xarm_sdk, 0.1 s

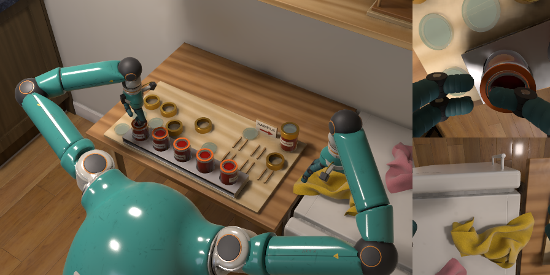R 375 -344 236, 0 1 -100, 0 100 1, 126, tips 0 -75 146, 12 74 147, -12 74 147. L 404 360 100, 6 12 -99, -42 -90 -14, 13, tips 0 15 129, 12 -15 131, -12 -14 131. Base. Camera -513 -597 1383, 55 40 -73, 56 -83 -4
right.set_servo_cartesian([375.3, -344.1, 235.9, 179.7, 0.2, 179.9])
right.set_gripper_position(850)
right.move_thumb(0.0, -74.9, 145.6)
right.move_index(11.5, 73.7, 146.7)
right.move_middle(-11.5, 73.7, 146.7)
left.set_servo_cartesian([404.3, 360.3, 100.4, -172.1, -0.2, -25.3])
left.set_gripper_position(86)
left.move_thumb(0.0, 15.5, 129.3)
left.move_index(11.5, -14.5, 131.0)
left.move_middle(-11.5, -14.2, 130.7)
base.move(0.0, 0.0, 0.0)

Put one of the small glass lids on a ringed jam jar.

right.set_servo_cartesian([375.2, -344.1, 235.9, 179.7, 0.2, 179.9])
right.move_index(11.5, 73.6, 146.8)
right.move_middle(-11.5, 73.6, 146.8)
left.set_servo_cartesian([404.3, 360.3, 116.4, -172.1, -0.3, -25.3])
left.set_gripper_position(88)
left.move_thumb(0.0, 15.9, 129.3)
left.move_index(11.5, -15.1, 131.0)
left.move_middle(-11.5, -14.3, 130.6)
base.move(-0.2, -0.2, 0.0)
